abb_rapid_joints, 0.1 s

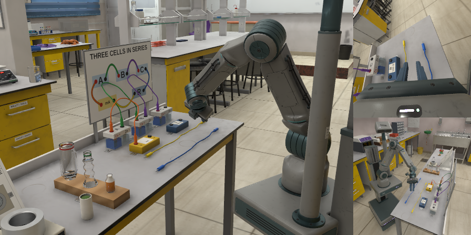R joints -90 27 -67 124 -43 35 -38, 508 103 91, 57 -53 -63, -82 -35 -44, 21. Torso joints 314. Base. Camera -609 926 530, 81 -51 -30, -54 -84 -2
MoveAbsJ [-89.7,27.2,-66.6,124.0,-43.0,34.5,-38.3], vmax, fine, tool0;
g_MoveTo 21.0;
Set_torso [314.1];
Set_base [0.0,0.0,0.0];

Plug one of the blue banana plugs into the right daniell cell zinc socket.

MoveAbsJ [-80.7,29.2,-60.4,122.4,-42.6,40.0,-50.7], vmax, fine, tool0;
